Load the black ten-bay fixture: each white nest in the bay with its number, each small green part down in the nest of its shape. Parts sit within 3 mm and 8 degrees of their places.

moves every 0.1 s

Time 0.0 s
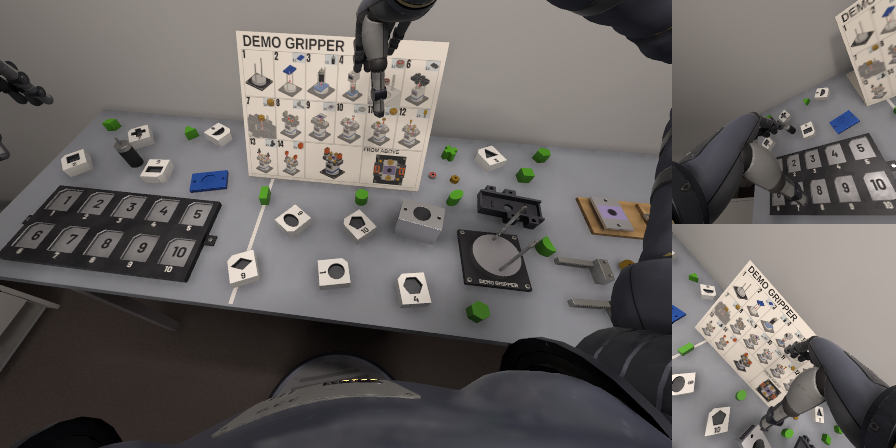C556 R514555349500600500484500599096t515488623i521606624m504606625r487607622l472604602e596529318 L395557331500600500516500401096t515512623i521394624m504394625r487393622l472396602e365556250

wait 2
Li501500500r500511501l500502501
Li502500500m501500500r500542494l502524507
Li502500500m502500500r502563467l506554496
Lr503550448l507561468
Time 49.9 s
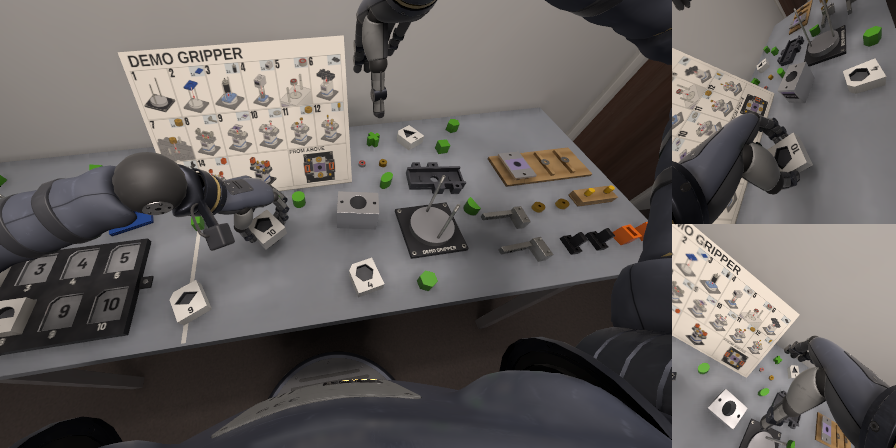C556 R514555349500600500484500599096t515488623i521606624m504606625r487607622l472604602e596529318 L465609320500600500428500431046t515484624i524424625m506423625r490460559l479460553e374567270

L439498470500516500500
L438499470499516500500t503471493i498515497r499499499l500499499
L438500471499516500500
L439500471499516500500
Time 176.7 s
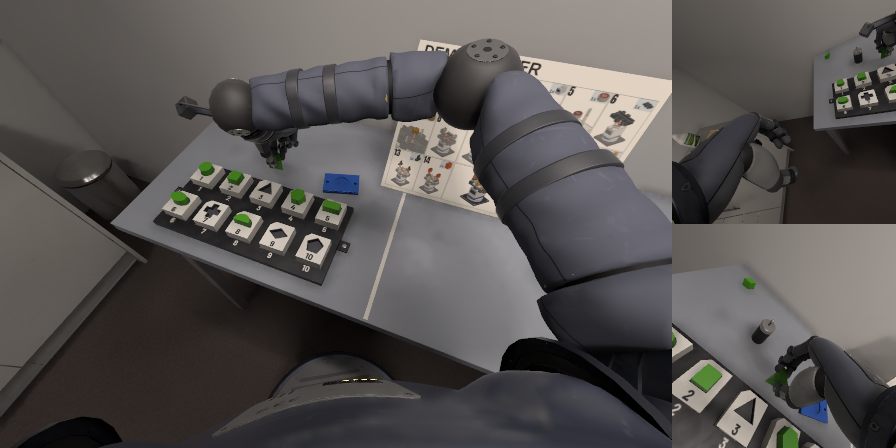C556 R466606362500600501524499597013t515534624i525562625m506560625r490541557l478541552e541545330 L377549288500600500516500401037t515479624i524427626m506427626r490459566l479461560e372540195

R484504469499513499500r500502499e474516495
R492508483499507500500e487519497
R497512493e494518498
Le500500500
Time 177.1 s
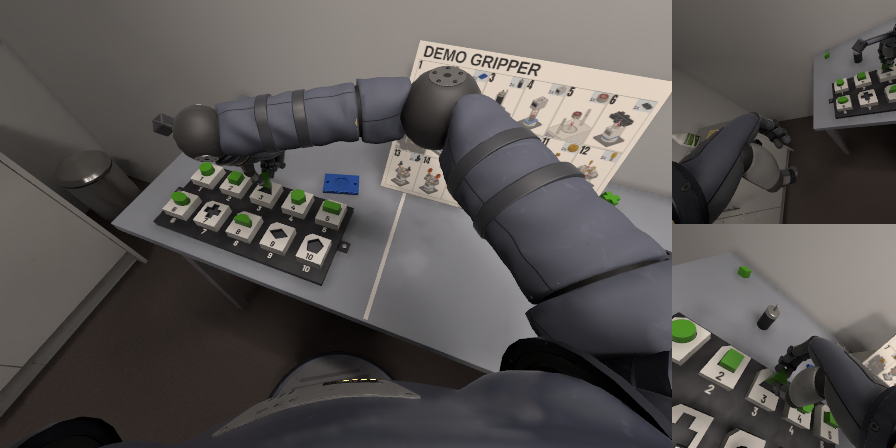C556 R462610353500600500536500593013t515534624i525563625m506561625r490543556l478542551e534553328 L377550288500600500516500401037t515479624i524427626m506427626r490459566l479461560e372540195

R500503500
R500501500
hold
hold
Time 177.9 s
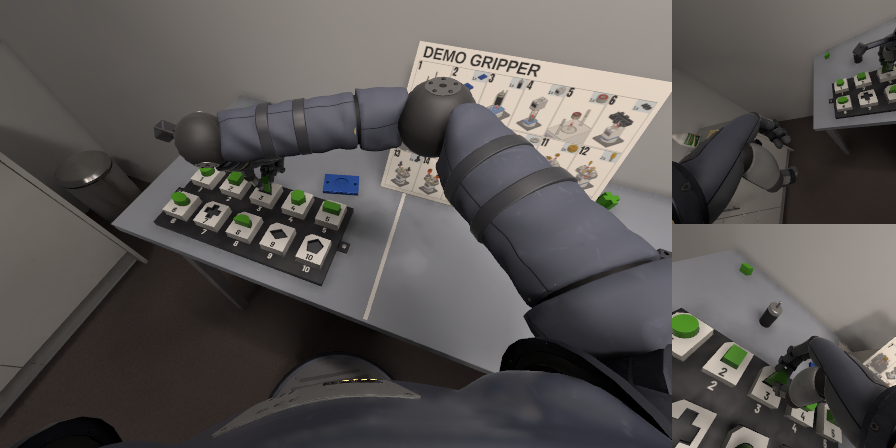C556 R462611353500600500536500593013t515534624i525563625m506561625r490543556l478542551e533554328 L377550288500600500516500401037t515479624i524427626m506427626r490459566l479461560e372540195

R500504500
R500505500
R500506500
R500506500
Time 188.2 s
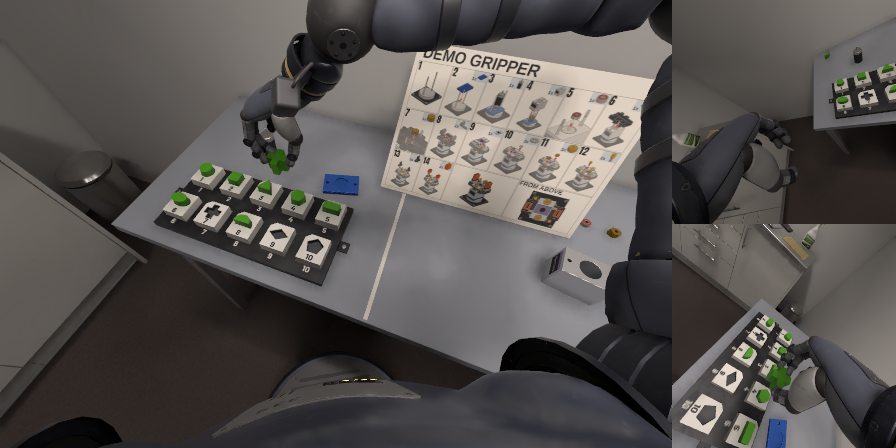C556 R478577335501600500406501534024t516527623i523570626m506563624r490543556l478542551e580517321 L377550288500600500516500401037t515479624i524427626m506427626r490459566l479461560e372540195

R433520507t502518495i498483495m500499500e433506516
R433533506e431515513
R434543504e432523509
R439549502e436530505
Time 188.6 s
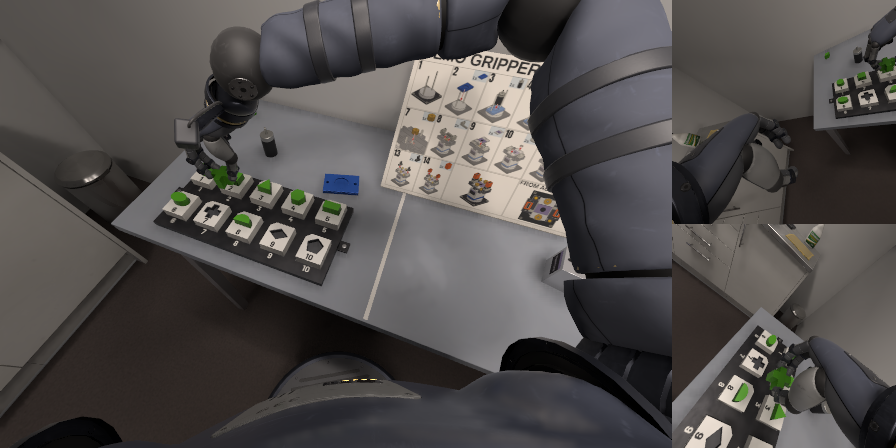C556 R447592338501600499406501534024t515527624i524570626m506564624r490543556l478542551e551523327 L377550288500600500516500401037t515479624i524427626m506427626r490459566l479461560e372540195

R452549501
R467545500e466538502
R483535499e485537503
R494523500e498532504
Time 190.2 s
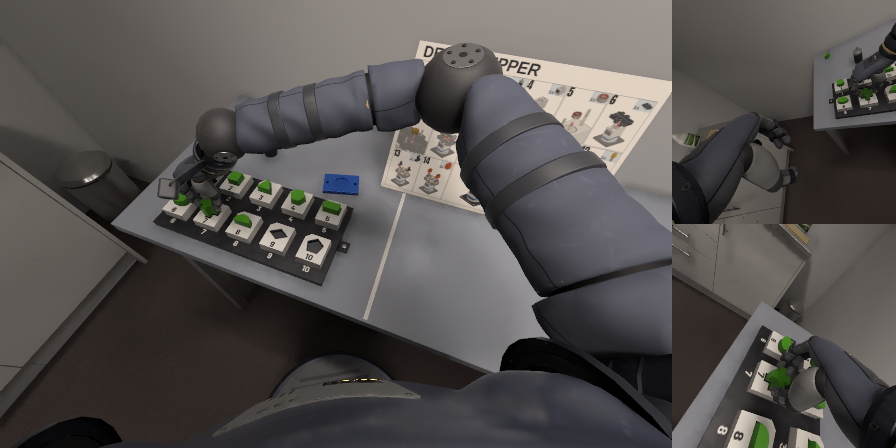C556 R435612338497600497410499544025t516527624i524570626m506563624r490543556l478542551e537546329 L377550288500600500516500401037t515479624i524427626m506427626r490459566l479461560e372540195

R500506500
R500506500
R500506500
R500505500
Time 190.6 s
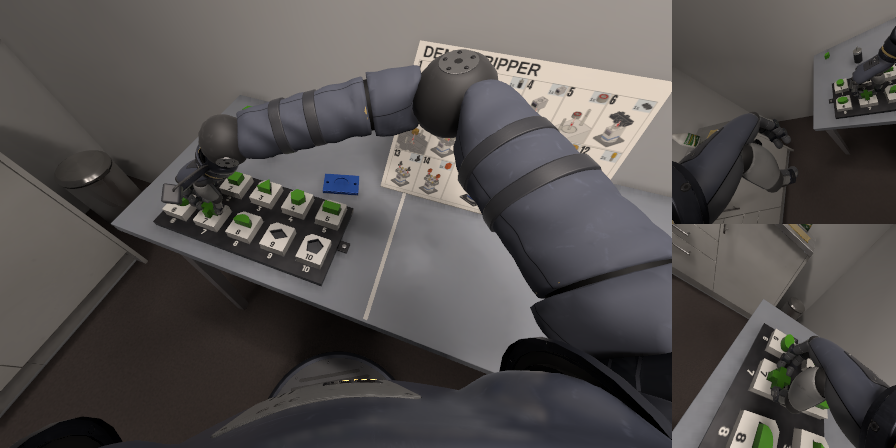C556 R435615338497600497410499544025t516527624i524570626m506563624r490543556l478542551e537547329 L377550288500600500516500401037t515479624i524427626m506427626r490459566l479461560e372540195

R500503500
hold
hold
Rt501509498i499491498m501500500
R501500500t500501500i500500501m500500501
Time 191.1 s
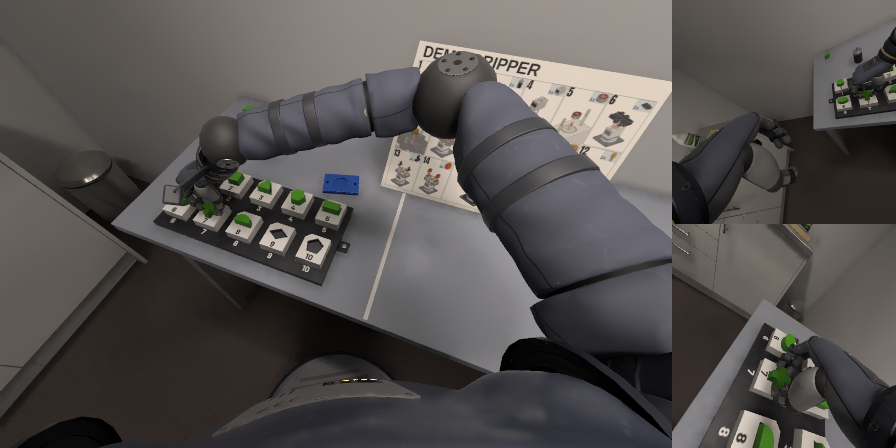C556 R435615338497600497410499544025t515527624i524570626m506563624r490543556l478542551e537548329 L377550288500600500516500401037t515479624i524427626m506427626r490459566l479461560e372540195

R501499500t500499500i500502500m500502500
R500499500t500497500i500502500m500503500
R500498500t500496500i500503499m500504500
R500495500t500492500i500507499m500510500r500499502l500499501
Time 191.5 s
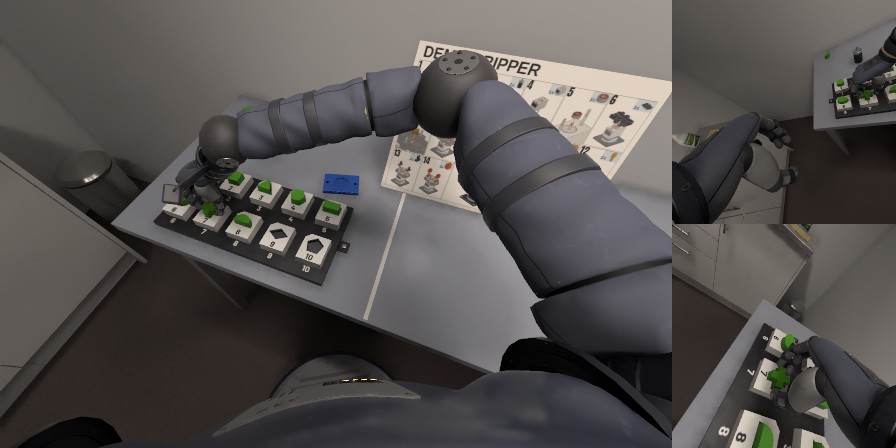C556 R435614338497600497410499544031t515524624i524573626m506566624r490543556l478542551e537547329 L377550288500600500516500401037t515479624i524427626m506427626r490459566l479461560e372540195

R501488500501500499500t500492500i500506500m500511501r500497503l501498505
R503480500i499503500r500499505l500499504
R512467499502500499500r500499503l501498504
R525457499i500499500r500501504l500499504
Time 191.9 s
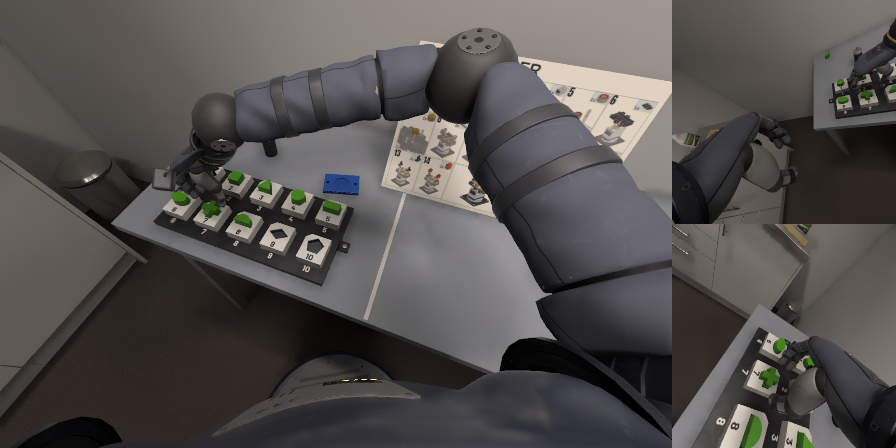C556 R437606337498600498410499544046t515516624i523578625m506577625r490541560l478540555e540542329 L377550288500600500516500401037t515479624i524427626m506427626r490459566l479461560e372540195

R543454499501500499500m500501500r500500504l501499504
R557458498501500498500e555470499
R565471497r500500502e562478496
R567486496l500500501e566491493
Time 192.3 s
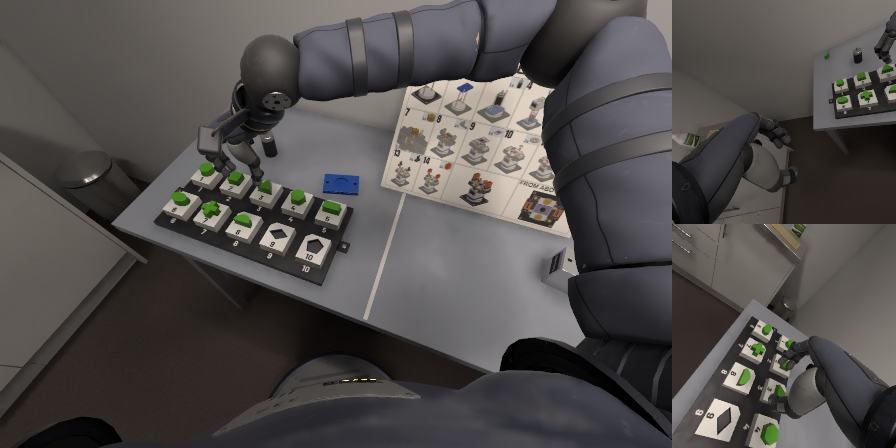C556 R463589337500600501410499544047t515516624i524578625m506578625r490541565l479539559e561531329 L377550288500600500516500401037t515479624i524427626m506427626r490459566l479461560e372541195

R568496496r500499501e568498488
R568499495r500499501e568501482
R568500495r500499501e568504476
R568501495
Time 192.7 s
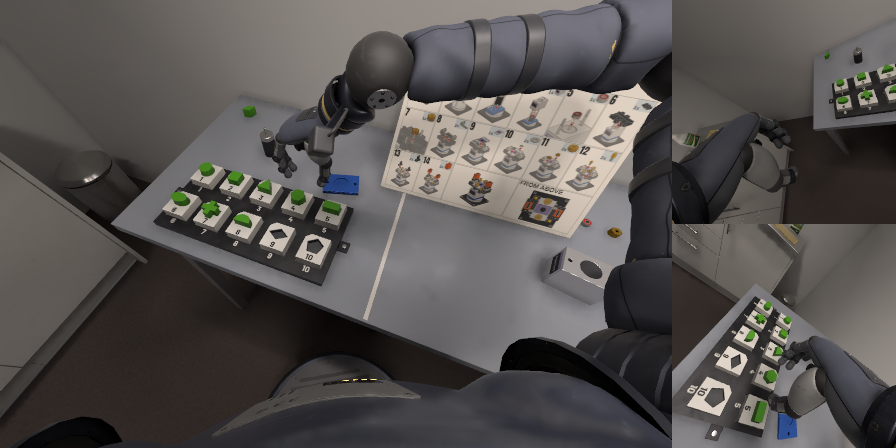C556 R491587335500600501410499544047t515516624i524578625m506578625r490540566l479539560e590531322 L377550288500600500516500401037t515479624i524427626m506427626r490459566l479461560e372540195

R568501494
R568501494
R568501494e558514450
R568501494e553515444
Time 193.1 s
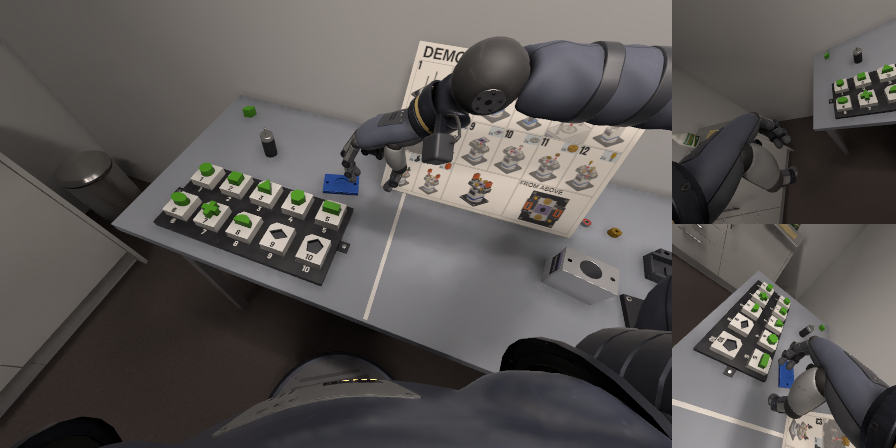C556 R517588333500600501410499544047t515516624i524578625m506578625r490540566l479539560e617537304 L377550288500600500516500401037t515479624i524427626m506427626r490459566l479461560e372540195

R568501494e546518440
R568501494
R568501494499502499500
R568501494499505500500
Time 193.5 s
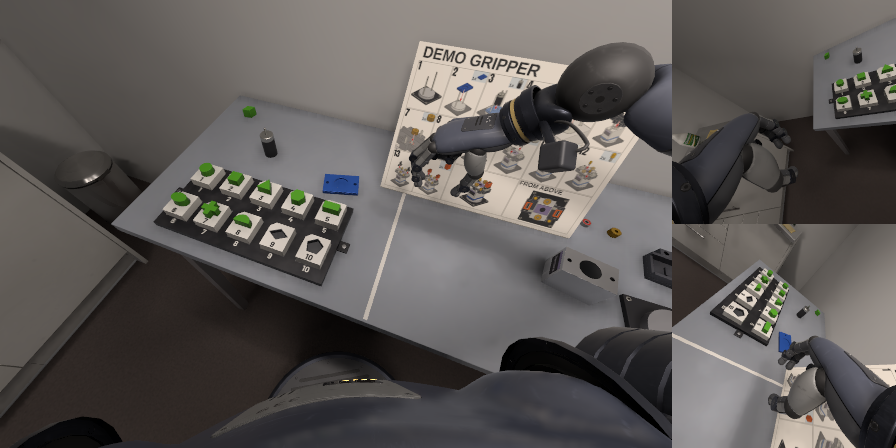C556 R549588330500600501411499546047t515516624i524578625m506578625r490540566l479539560e634546277 L377550288500600500516500401037t515479624i524427626m506427626r490459566l479461560e372540195

R568501495499512500500
R568501495499519499500
R568500495499525499500e504522442
R569500496500529499500e499522446
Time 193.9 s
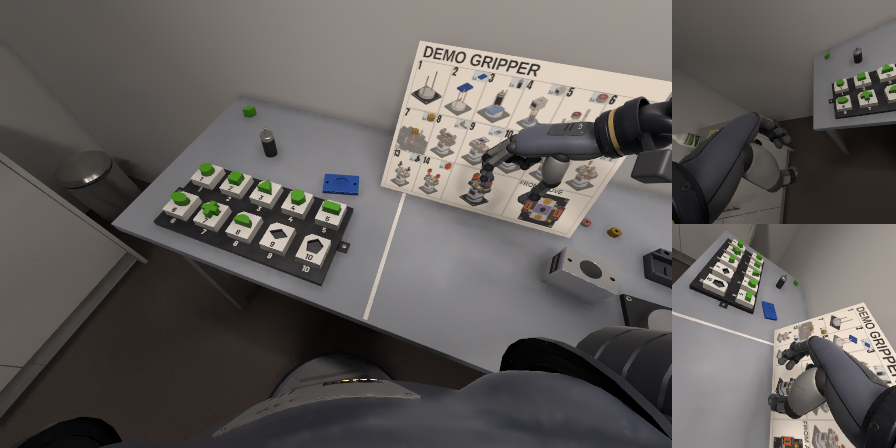C556 R578587328499600500429499570047t515516624i524578625m506578625r490540566l479539560e639554251 L377550288500600500516500401037t515479624i524427626m506427626r490459566l479461560e372540195

R569501496500531499500e495518452
R569501496499531499500e494513458
R569501497499532500500e493510466
R569501498499532500500e494507472
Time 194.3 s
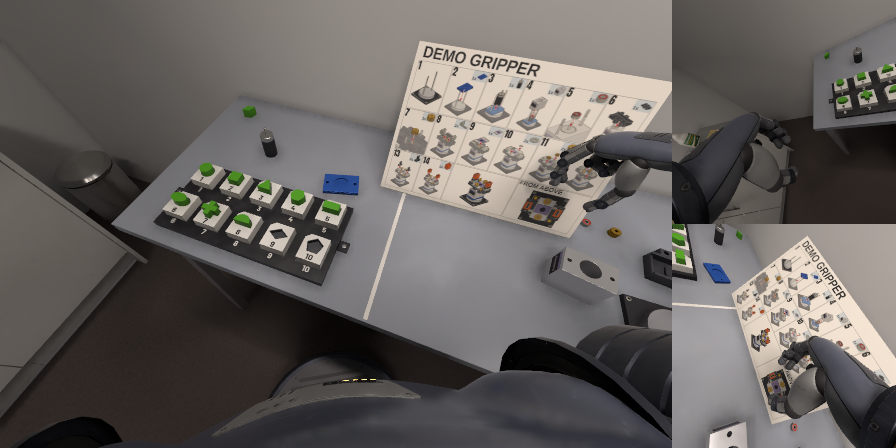C556 R606588327499600500468500595047t515516624i524578625m506578625r490540566l479539560e637561232 L377550288500600500516500401037t515479624i524427626m506427626r490459566l479461560e372540195

R569500499500531499500e495502479
R569500499500531499500e496501486
R570500499499532499500e498499494
R570501500499532499500e500496499
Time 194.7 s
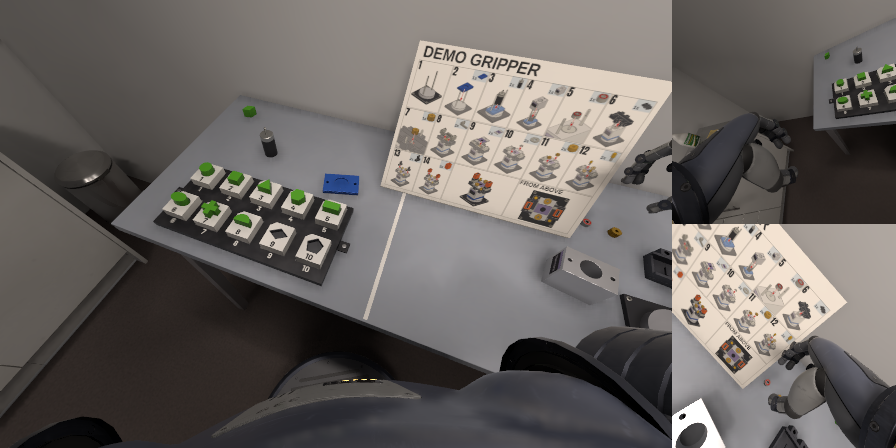C556 R635587326499600500513500599047t515516624i524578625m506578625r490540566l479539560e635562226 L377550288500600500516500401037t515479624i524427626m506427626r490459566l479461560e372540195

R569501501500532499500e502495505
R569501502500531499500e503495509
R569501503500531499500e505492516
R569501504500532499500e506491521
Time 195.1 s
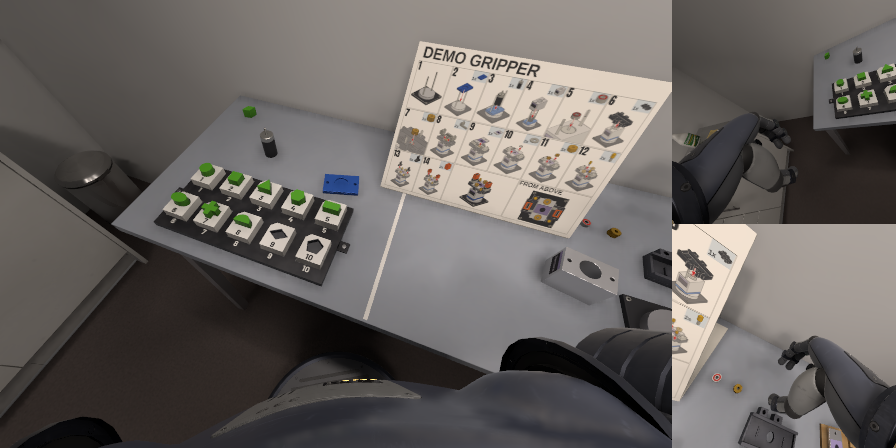C556 R664588327499600500555501583047t515516624i524578625m506578625r490540566l479539560e636560229 L377550288500600500516500401037t515479624i524427626m506427626r490459566l479461560e372540195

R569505505500532499500e506492525
R569511506499532498500e506490531
R569524507499532498500e505490536
R567536507499531499500
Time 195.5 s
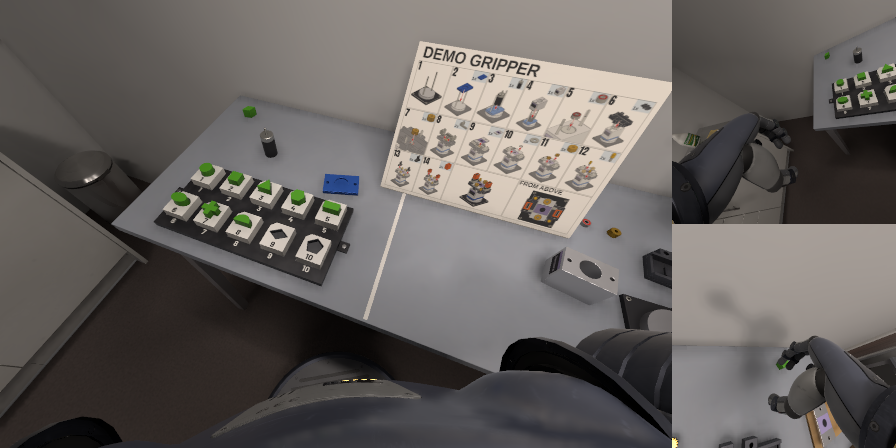C556 R693595330499600500587501550047t515516624i524578625m506578625r490540566l479539560e639556242 L377550288500600500516500401037t515479624i524427626m506427626r490459566l479461560e372540195

R559541507500527499500
R551540507500523498500
R541533505500519498500
R530524504500514498500
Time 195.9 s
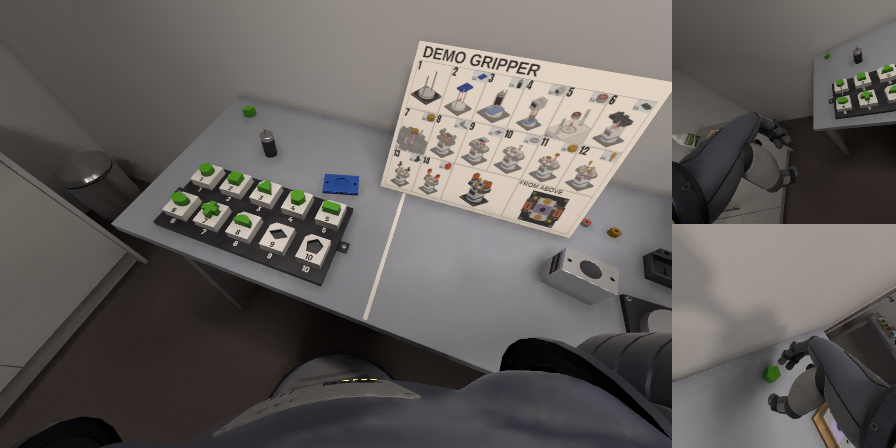C556 R711609332498600500597502523047t515516624i524578625m506578625r490540566l479539560e638551263 L377550288500600500516500401037t515479624i524427626m506427626r490459566l479461560e371540195

R519514503500509498500
R509505501
hold
hold
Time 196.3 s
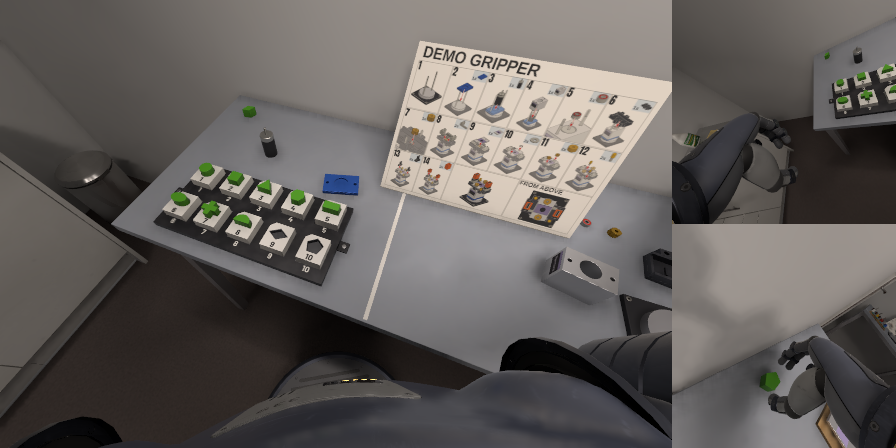C556 R716613333499600500599501515047t515516624i524578625m506578625r490540566l479539560e636551272 L377550288500600500516500401037t515479624i524427626m506427626r490459566l479461560e372540195

hold
R501508501t500501500i500499500
R501516501t500507500i499496500m500497500r500500499l500500499
R501518500t500503500i500497500r500500501l501500500
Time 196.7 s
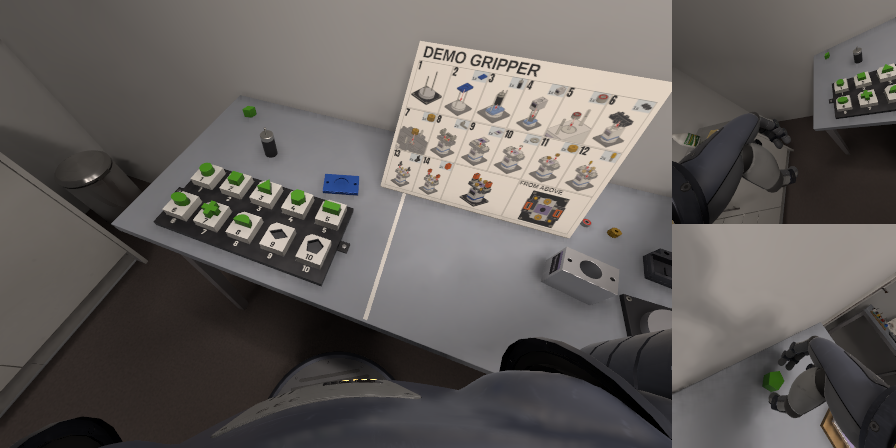C556 R716617333500600500599500516042t515519624i523575625m506576625r490540565l478539559e635552273 L377550288500600500516500401037t515479624i524427626m506427626r490459566l479461560e372540195

R501514500t500505500i500497500r500501500
R500507500t501512498i500493499m500494499r500501498l500501498
R500502500t500502500i500498500m500498500r499500500l500501500
Rt500497500i500501500r500499501l500500501
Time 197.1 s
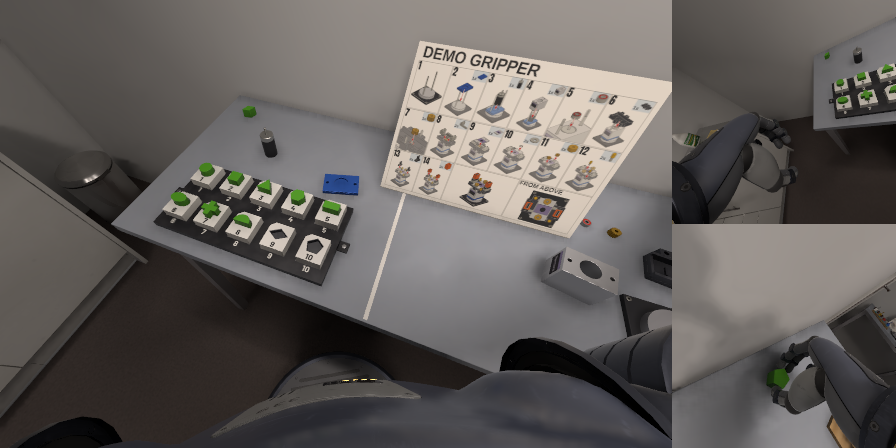C556 R716620333500600500599500515029t516527623i524570625m506572625r490541565l479540558e635553275 L377550288500600500516500401037t515479624i524427626m506427626r490459566l479461560e372540195

hold
Rt500502501i500496500m500496500
R500501500t500510501i500488500m500489500
R499501500t500511500i500488500m500488500
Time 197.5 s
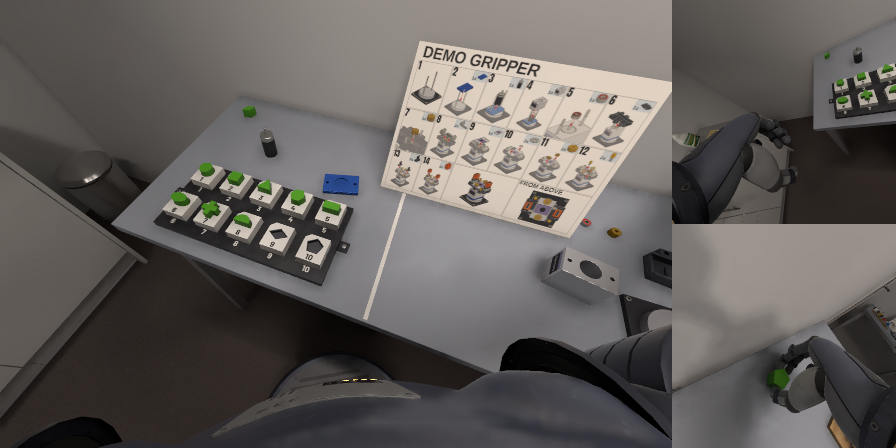C556 R716620333500600500599500516024t515527625i524566626m506566625r490540566l479539560e635553276 L377550288500600500516500401037t515479624i524427626m506427626r490459566l479461560e372540195

Rt500502500i500499500m500499500
Rt501508497i499498498m500500498r500501498l500500498
R500500500t501515495i499495497m500497497r500500497
R499497500t502518494i498491497m500493497r500500497l501500497
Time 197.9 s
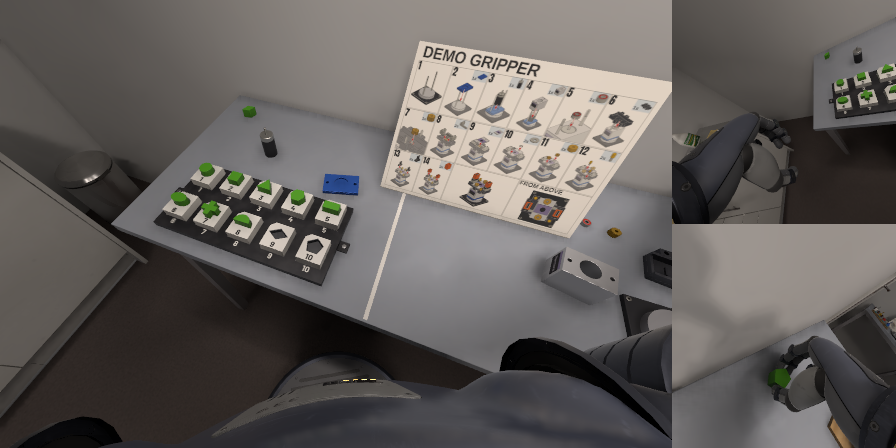C556 R716620333500600500599500515022t515530624i524566625m506566624r490540565l479539558e635553275 L377550288500600500516500401037t515479624i524427626m506427626r490459566l479461560e372540195

R492490499500497500500i498490497m500492497r500500497
R483482498500492500500i498489497m500491497r500500497l501501497
R471473497500487500500t502517495r500500497
R462466497500483500500r500500497l500500498
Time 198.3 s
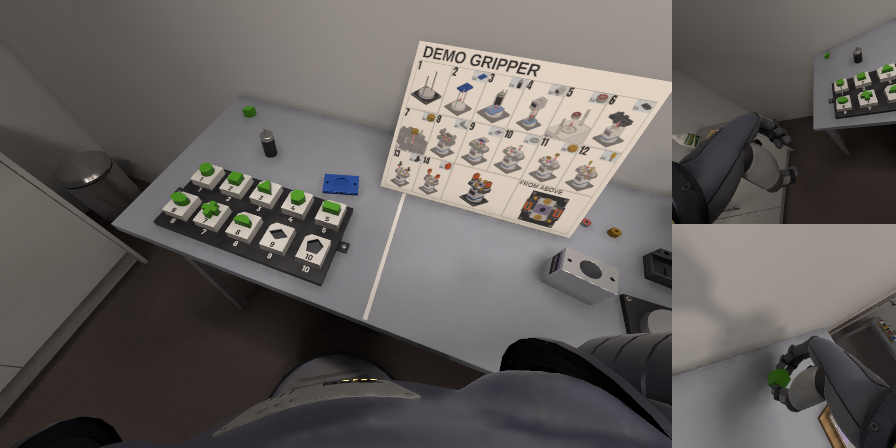C556 R707611332500600500596500529020t516530624i524566625m506565624r490540561l479540555e638552262 L377550288500600500516500401037t515479624i524427626m506427626r490459566l479461560e371540195

R454460497500479500500r500500497l500500498e503511448
R444454497500474501500t501518494l500500498
R435450496500470501500
R432448495500469501500r499501498l500501498
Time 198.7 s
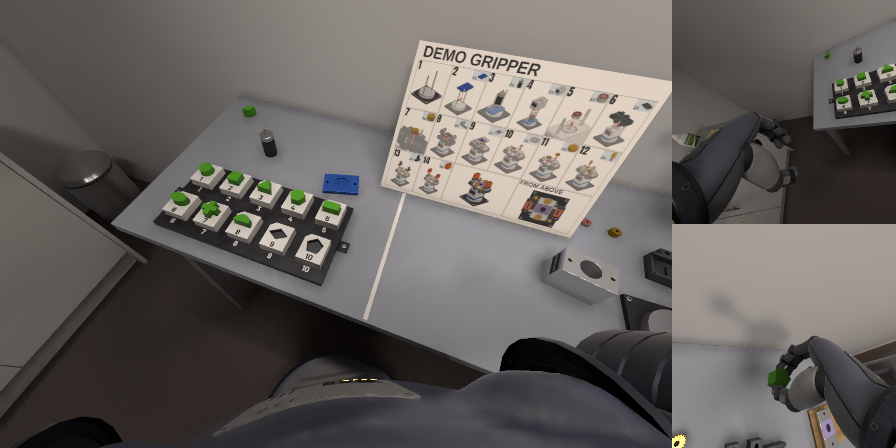C556 R683591331501600501578499563020t515530624i524565625m506565624r491540558l479540553e638556241 L377550288500600500516500401037t515479624i524427626m506427626r490459566l479461560e371540195

R431452495499469501500e496509477
R431462495499468501500e497507486
R431475496499468502500r500502499l500501499e497508488
R431488496499468502500e497507489
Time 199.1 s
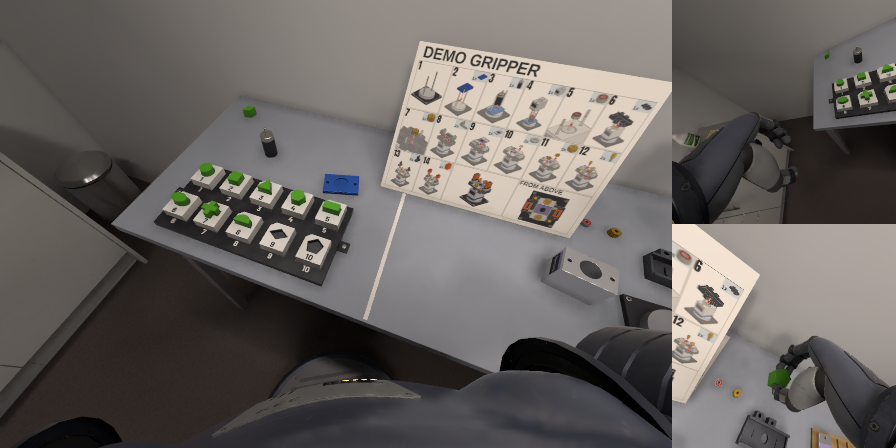C556 R657578329501600500547499588020t515530624i524565625m506565624r490541556l478541551e637559233 L377550288500600500516500401037t515479624i524427626m506427626r490459566l479461560e372540195

R431497496499468502500e498505492
R431500496499468502500e499503495
R431501496499468501500e499504500 Le501499500
R431500496499468501500e501503504
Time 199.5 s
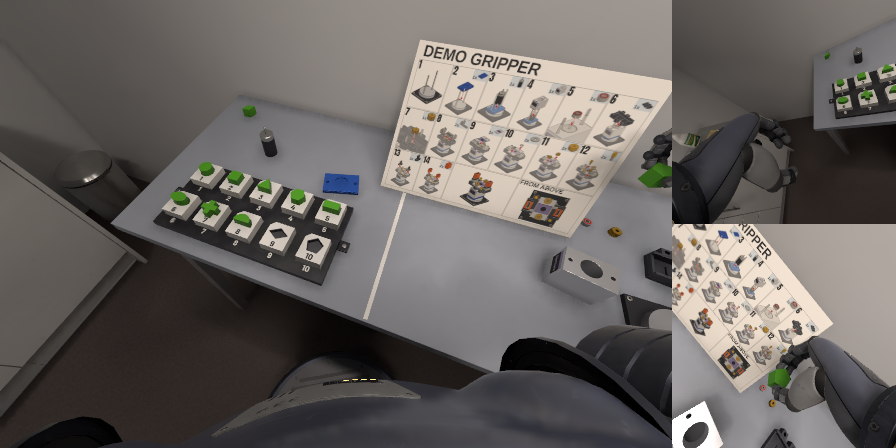C556 R625576326502600500497500600020t515530624i524565625m506565624r490542556l478542551e636561230 L377549288500600500516500401037t515479624i524427626m506427626r490459566l479461560e372541195

R431501496499468502500e502500509
R431501496499468502500e503499516
R430500496499468502500
R430501496499469502500
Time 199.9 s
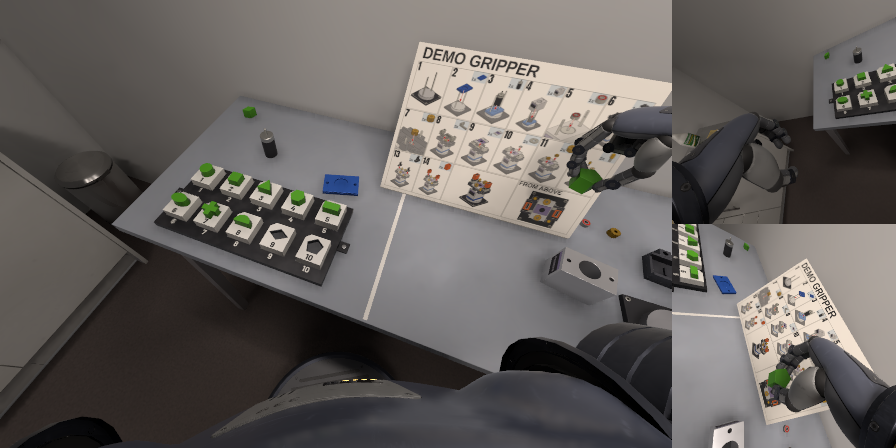C556 R596577324501600500453500588020t515530624i524565625m506565624r490542556l478542551e637561236 L377550288500600500516500401037t515479624i524427626m506427626r490459566l479461560e372540195

R430501496499469501500
R430501495499468501500
R431501495499468502500
R431501495499468502500
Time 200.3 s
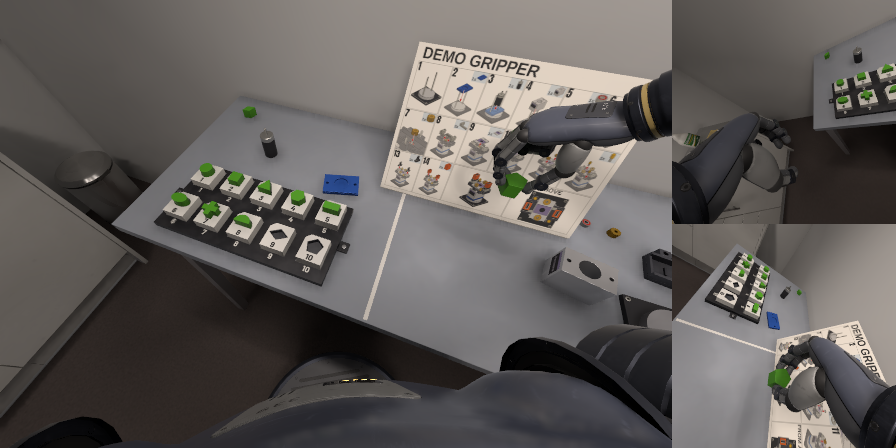C556 R567577322501600500419501558020t515530624i524565625m506565624r490542556l478542551e639554252 L377550288500600500516500401037t515479624i524427626m506427626r490459566l479461560e372540195

R430500496499469501500
R430500496499469501500
R430501495499469502500e476475569
R430503495499468502500e468475570
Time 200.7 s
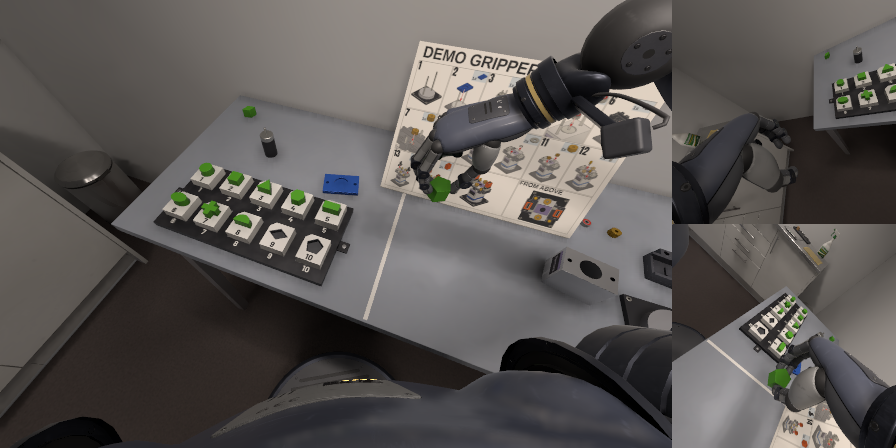C556 R538577320501600501401501516020t515530624i524565625m506565624r490542556l478542551e633543279 L377550288500600500516500401037t515479624i524427626m506427626r490459566l479461560e372540195

R430509496499469501500e457479572
R430522495499469501500e447489571
R431536495499469501500e439501567
R432546495499470501500e434513561
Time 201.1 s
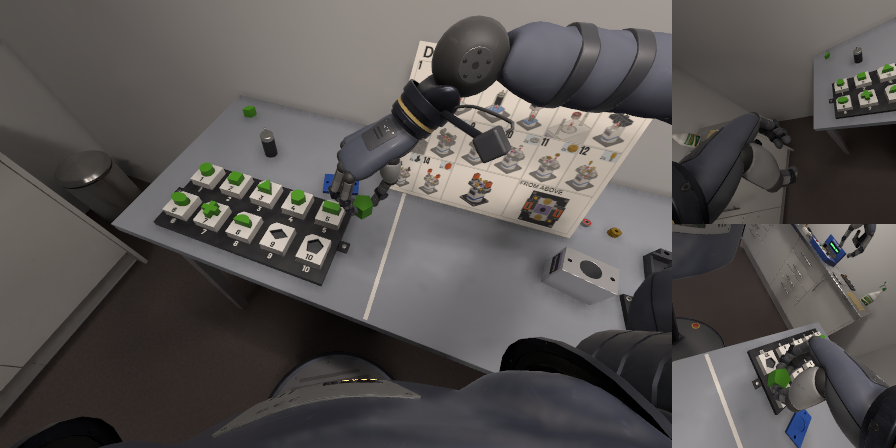C556 R509588318501600501405501470020t515530624i524565625m506565624r490542556l478542551e612538309 L377550288500600500516500401037t515479624i524427626m506427626r490459566l479461560e372540195

R439550496499473501500e435523550
R453551496499479501500e445527535
R469545497499487501500e462525520 Le500500500
R484533498500494502500e482519509
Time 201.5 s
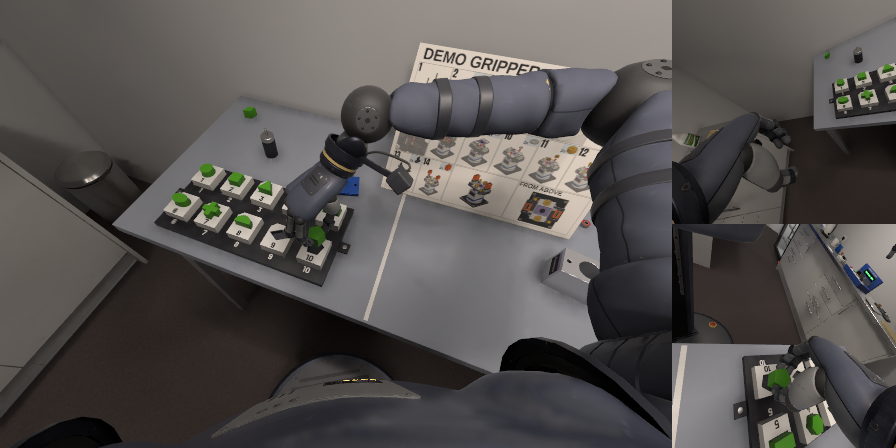C556 R492607316501600500416501446020t515530624i524565625m506565624r490542556l478542551e589547325 L377550288500600500516500401037t515479624i524427626m506427626r490459566l479461560e372539194

R495520499500498501500e493512503
R499508500
hold
hold
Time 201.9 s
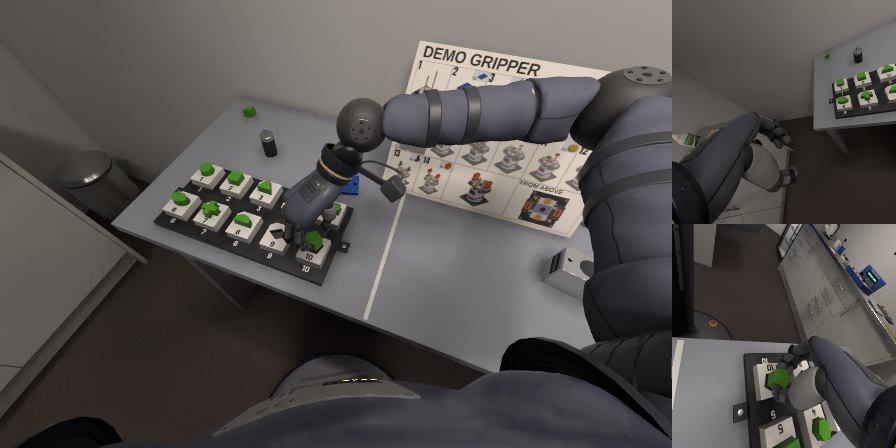C556 R491610316500600500416500445020t515530624i524565625m506565624r490542556l478542551e587550326 L377550288500600500516500401037t515479624i524427626m506427626r490459566l479461560e372540195

R500503500
R500506500500499500500
R500506500
R500506500
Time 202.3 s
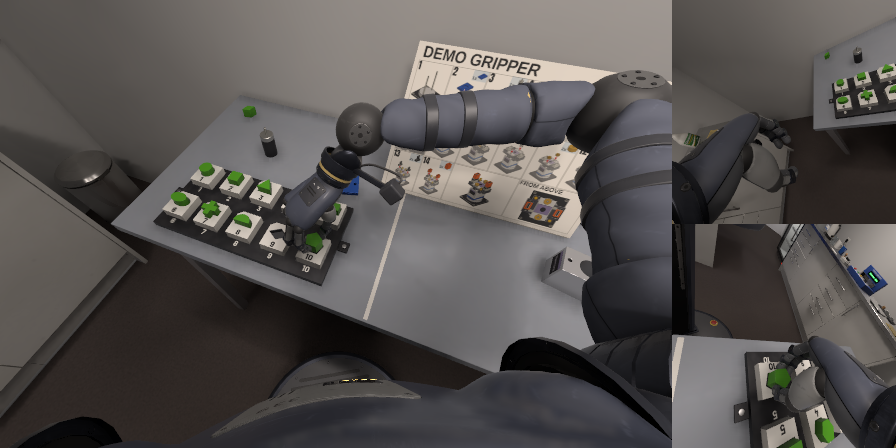C556 R491612316500600500417500445020t515530624i524565625m506565624r490542556l478542551e587551326 L377550288500600500516500401037t515479624i524427626m506427626r490459566l479461560e372540195

R500506500
R500506500
R500505500
R500504500
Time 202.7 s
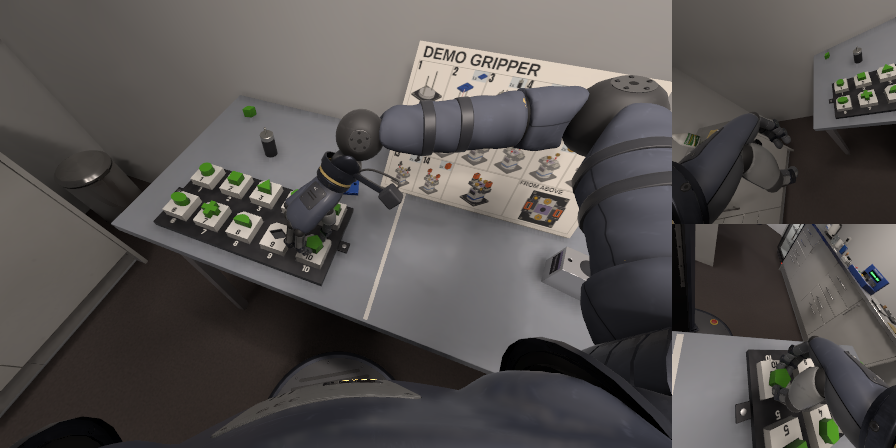C556 R491615317500600500417500445020t515530624i524565625m506565624r490542556l478542551e587553326 L377550288500600500516500401037t515479624i524427626m506427626r490459566l479461560e372540195

hold
R500501500
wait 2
R501500500t502513496i499492498m500494498
Rt501505499i500497499m500498499
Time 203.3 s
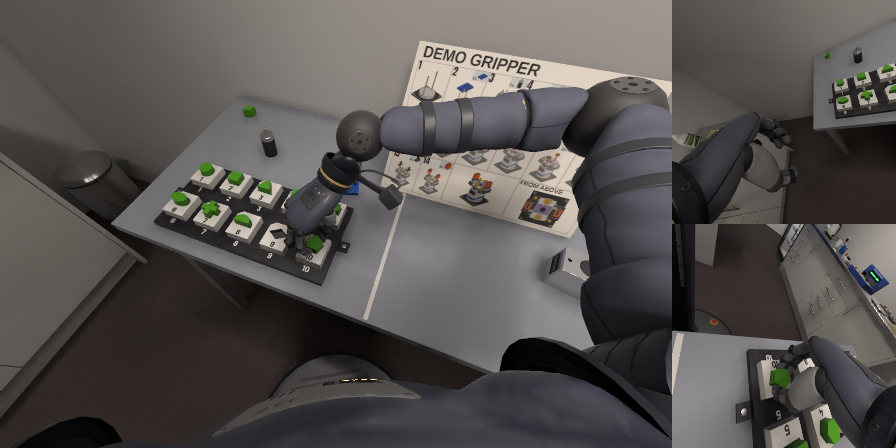C556 R491615317500600500417500445021t515530624i524566625m506565624r490542556l478542551e587553326 L377550288500600500516500401037t515479624i524427626m506427626r490459566l479461560e372540195

R500499500t500499500i500501500m500501500
R500498500t500498500i500502500m500502500
R500497500t500497500i500503500m500503500
R500495499t500496500i500504500m500504500
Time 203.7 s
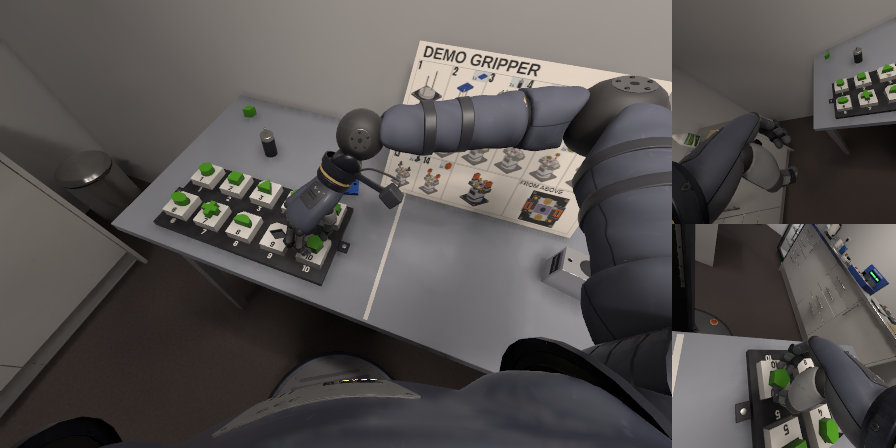C556 R491614317500600500417500445027t515526624i524568625m506568624r490542556l478542551e587553326 L377550288500600500516500401037t515479624i524427626m506427626r490459566l479461560e372540195

R500489500t500493500i500507500m500506500r500500503l500498504
R502481502500501500500i500505500r500499504l500499503
R507470511500506500500m500504500r500500505l501498506e509483496
R513464523500511500500m500502501r500500504l500500503e517479492 Le500500500
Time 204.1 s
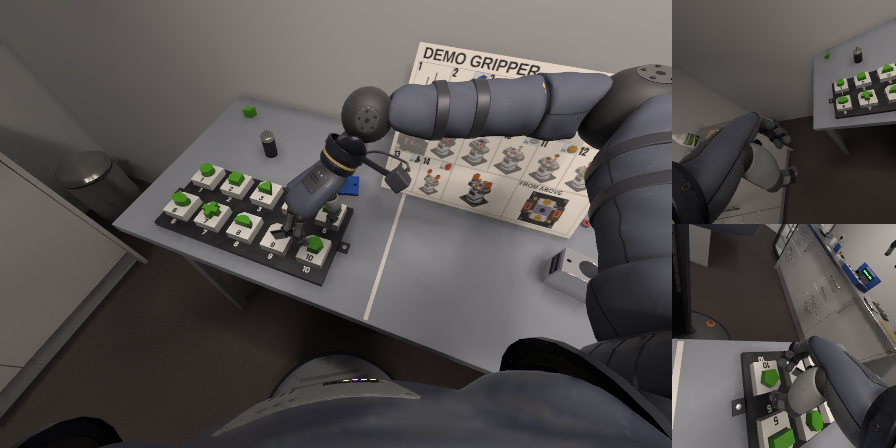C556 R493605320500600500414500450039t515520624i524574625m506574625r490542561l478540556e589550325 L377551288500600500516500401037t515479624i524427626m506427626r490459566l479461560e372540194

R521473538500518500500r500500504l500500503e524485488
R528486549500523500500r500500502l500500502e528493485
R530494554500525500500r500500502e524496486
R528499550500523500500e518499489
